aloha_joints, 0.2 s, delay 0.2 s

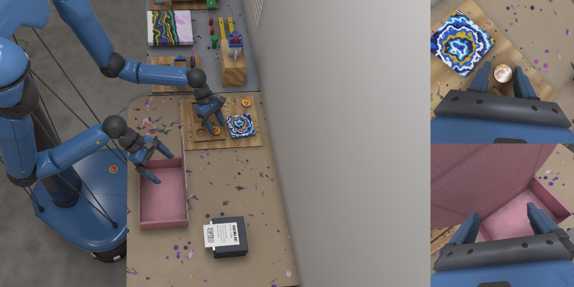R joints -25 -21 136 -29 -81 -141, 418 -175 157, 66 -22 -72, -31 -95 0, 94. L joints -7 11 88 21 -71 142, 595 78 50, 42 -39 -82, -68 -74 0, 46. Torso joints 727. Base. Camera 547 -780 1372, 3 51 -86, 100 6 7
[-0.120, 0.191, 1.534, 0.362, -1.232, 2.486, 0.49, -0.439, -0.363, 2.365, -0.506, -1.408, -2.453, 1.00, 0.727, 0.000, 0.000, 0.000]

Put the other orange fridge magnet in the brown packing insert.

[-0.013, 0.294, 1.493, 0.346, -1.300, 2.512, 0.60, -0.439, -0.362, 2.364, -0.506, -1.408, -2.454, 1.00, 0.727, 0.000, 0.000, 0.000]
